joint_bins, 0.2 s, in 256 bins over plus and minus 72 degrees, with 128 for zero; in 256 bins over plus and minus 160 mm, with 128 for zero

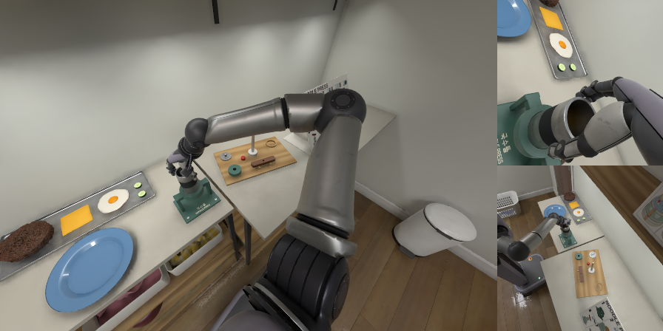R joints 154 57 26 118 -81 -40 27, 485 -183 174, -1 0 -100, 93 37 -1, 67, tips 13 0 104, 20 79 106, 6 79 106, -8 34 55. Torso joints 693. Base. Head -49 47. Camera 102 -62 586, 45 -51 -73, -75 -66 0

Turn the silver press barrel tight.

111 133 145 115 156 117 72 211 128 128 128 128 128 128 128 128 128 128 128 128 128 128 128 128 128 128
